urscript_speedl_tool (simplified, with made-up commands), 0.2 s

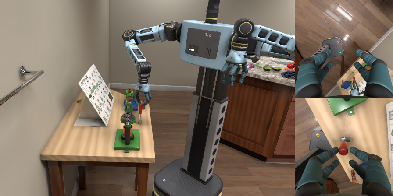R 3 565 1257, 0 100 0, -94 0 34, 25, tips 18 -19 131, 19 22 131, -19 21 131, -19 -21 131. L 382 290 933, 1 100 0, -80 1 -60, 54, tips 18 35 131, 19 -35 131, -19 -36 131, -19 35 131. Base. Camera 1455, 2 39 92, 100 -6 0

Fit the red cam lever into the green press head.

right: speedl(in_tool([0.000, 0.000, 0.000, 0.00, 0.00, 0.00]), a=5)
right: rq_move(222)
right: set_thumb([0.000, 0.016, 0.000])
right: set_index([0.000, -0.013, 0.000])
right: set_middle([0.000, -0.013, 0.000])
right: set_ring([0.000, 0.015, 0.000])
left: speedl(in_tool([0.000, 0.000, 0.000, 0.00, 0.00, 0.00]), a=5)
left: rq_move(132)
left: set_thumb([0.000, 0.000, 0.000])
left: set_index([0.000, 0.000, 0.000])
left: set_middle([0.000, 0.000, 0.000])
left: set_ring([0.000, 0.000, 0.000])
set_base([0.000, 0.000, 0.00])
